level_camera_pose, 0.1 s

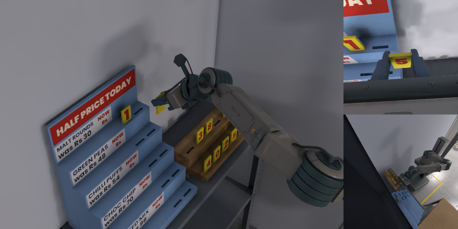R -30 811 1018, -64 61 47, 59 0 80, 35. Camera 1121, 0 65 76, 100 0 0
R493703504436561547559500580035

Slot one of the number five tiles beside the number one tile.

R484695502436561547559500581000
